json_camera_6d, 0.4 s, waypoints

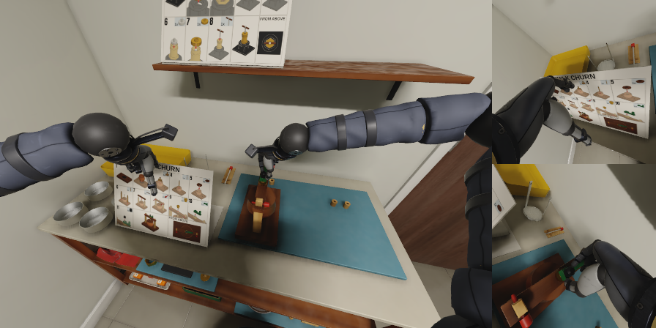R 66 31 581, -1 77 64, -31 -61 73, 16, tips 15 25 124, 15 69 125, 7 44 74, -10 41 65, -21 39 59. L -270 39 480, 0 78 63, 41 57 -71, 96, tips 15 13 123, 24 -106 124, 6 -106 125, -10 -40 66, -21 -39 59. Base. Camera 648, 0 -78 -63
{"right": {"position": [0.066, 0.031, 0.581], "rotation": [-0.951, 0.190, -0.242, -0.308, -0.612, 0.729], "gripper": 0.016, "thumb": [0.015, 0.025, 0.124], "index": [0.015, 0.069, 0.125], "middle": [0.007, 0.044, 0.074], "ring": [-0.010, 0.041, 0.065], "little": [-0.021, 0.039, 0.059]}, "left": {"position": [-0.270, 0.039, 0.480], "rotation": [0.913, -0.260, 0.316, 0.409, 0.572, -0.711], "gripper": 0.096, "thumb": [0.015, 0.013, 0.123], "index": [0.024, -0.106, 0.124], "middle": [0.006, -0.106, 0.125], "ring": [-0.010, -0.040, 0.066], "little": [-0.021, -0.039, 0.059]}, "base": [0.000, 0.000, 0.000]}

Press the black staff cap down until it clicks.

{"right": {"position": [0.067, 0.014, 0.566], "rotation": [-0.952, 0.193, -0.239, -0.306, -0.664, 0.683], "gripper": 0.016, "thumb": [0.015, 0.025, 0.124], "index": [0.015, 0.069, 0.125], "middle": [0.007, 0.044, 0.074], "ring": [-0.010, 0.040, 0.065], "little": [-0.021, 0.039, 0.059]}, "left": {"position": [-0.270, 0.039, 0.480], "rotation": [0.913, -0.260, 0.316, 0.409, 0.572, -0.711], "gripper": 0.096, "thumb": [0.015, 0.013, 0.123], "index": [0.024, -0.105, 0.124], "middle": [0.006, -0.106, 0.125], "ring": [-0.010, -0.040, 0.067], "little": [-0.021, -0.039, 0.059]}, "base": [0.000, 0.000, 0.000]}
